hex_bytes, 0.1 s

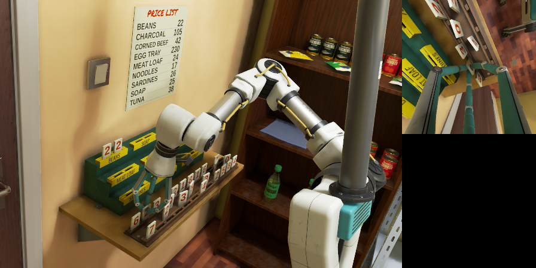R -45 659 854, -16 98 9, -2 9 -100, 4, tips 0 -7 200, 11 6 200, -5 3 200. Base. Camera 711, 7 43 90, 99 -17 0

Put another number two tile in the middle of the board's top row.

7C477A7697FB8107FEFFF8008327E77BA7D97DE8467D87DC800800800
